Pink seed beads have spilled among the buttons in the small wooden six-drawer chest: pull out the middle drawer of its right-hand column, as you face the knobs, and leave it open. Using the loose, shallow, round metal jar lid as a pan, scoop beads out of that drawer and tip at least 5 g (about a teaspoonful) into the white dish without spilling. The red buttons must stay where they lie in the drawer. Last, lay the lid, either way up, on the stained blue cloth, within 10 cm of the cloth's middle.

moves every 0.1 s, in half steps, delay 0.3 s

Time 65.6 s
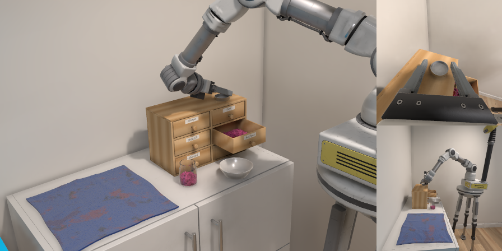C523 R524618594558544569577500436060e543532523

R500500500500500500460
R500500502500500500460
R500500500500500500460
hold
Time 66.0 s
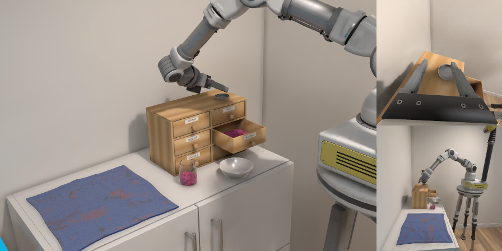C523 R522617597557547568577500436060e544532524

hold
hold
R500502500
R500512500
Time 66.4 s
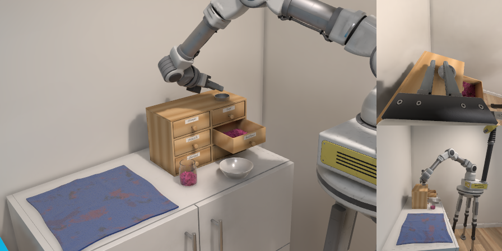C523 R522617597557547568577500436016e544532524

R500524500
R500526500
R500518500
R500510500
hold
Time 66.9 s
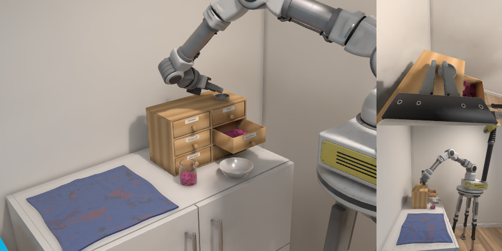C523 R522620597557547568577500436016e543535524

hold
R500500500500500502484
hold
R500500500500500500500
